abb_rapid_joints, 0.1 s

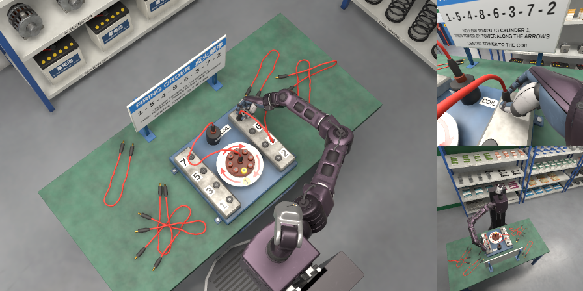R joints 52 69 -66 74 135 -41 -13, 534 -330 101, 1 69 -72, 100 0 1, 10, tips 13 24 104, 13 55 105, 6 38 52, -9 36 47, -18 35 43. Torso joints 653. Base. Camera 6 274 1744, 28 -26 -93, -66 -75 1
MoveAbsJ [52.3,69.4,-66.1,73.5,134.5,-40.6,-13.3], vmax, fine, tool0;
g_MoveTo 9.7;
Set_thumb [13.0,24.2,104.3];
Set_index [12.8,55.1,105.3];
Set_middle [5.8,38.0,52.2];
Set_ring [-8.8,35.7,46.9];
Set_little [-18.3,35.1,42.7];
Set_torso [653.0];
Set_base [0.0,0.0,0.0];

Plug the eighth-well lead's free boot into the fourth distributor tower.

MoveAbsJ [52.5,69.5,-66.0,73.3,134.6,-41.1,-13.3], vmax, fine, tool0;
g_MoveTo 9.8;
Set_thumb [12.4,23.9,104.4];
Set_index [12.8,55.4,105.6];
Set_middle [5.3,37.3,58.0];
Set_ring [-8.8,34.0,51.5];
Set_little [-18.4,33.5,46.3];
